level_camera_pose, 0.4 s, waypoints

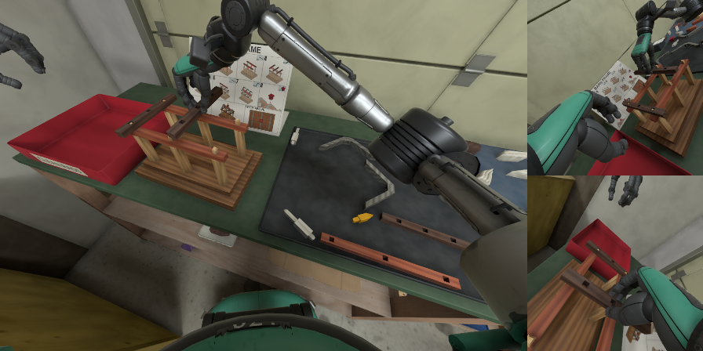R -151 225 389, -13 98 11, -93 -16 34, 15, tips 14 36 126, 21 66 128, 4 65 127, -10 41 66, -22 39 60. L -460 146 364, 30 94 19, -77 35 -53, 36, tips 15 -21 124, 23 -73 126, 6 -73 126, -10 -41 66, -22 -39 59. Base. Camera 447, 1 78 62, 100 -1 0
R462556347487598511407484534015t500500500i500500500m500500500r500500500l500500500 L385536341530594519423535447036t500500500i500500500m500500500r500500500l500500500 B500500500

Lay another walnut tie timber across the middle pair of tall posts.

R452559347498600501403498524000t499521493i500493499m500488496r500500499 L385536341530593519423535447037t499500500
